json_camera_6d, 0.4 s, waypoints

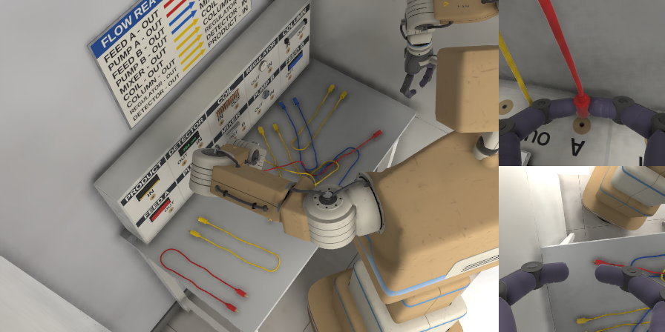R 463 -208 1414, 22 61 76, -73 62 -29, 22, tips 0 -20 130, 0 19 130. L -45 -24 1590, -22 -2 98, -57 82 -11, 8, tips 0 13 129, 0 -12 130. Base. Camera 1390, -9 -50 -86
{"right": {"position": [0.463, -0.208, 1.414], "rotation": [0.648, 0.487, -0.586, -0.728, 0.623, -0.287], "gripper": 0.022, "thumb": [0.000, -0.020, 0.130], "index": [0.000, 0.019, 0.130]}, "left": {"position": [-0.045, -0.024, 1.590], "rotation": [0.794, 0.577, 0.190, -0.566, 0.817, -0.113], "gripper": 0.008, "thumb": [0.000, 0.013, 0.129], "index": [0.000, -0.012, 0.130]}, "base": [0.000, 0.000, 0.000]}

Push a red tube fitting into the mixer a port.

{"right": {"position": [0.463, -0.208, 1.414], "rotation": [0.648, 0.487, -0.586, -0.728, 0.622, -0.288], "gripper": 0.023, "thumb": [0.000, -0.020, 0.130], "index": [0.000, 0.020, 0.130]}, "left": {"position": [-0.060, -0.036, 1.594], "rotation": [0.791, 0.590, 0.163, -0.581, 0.807, -0.104], "gripper": 0.000, "thumb": [0.000, 0.005, 0.124], "index": [0.000, 0.003, 0.121]}, "base": [0.000, 0.000, 0.000]}
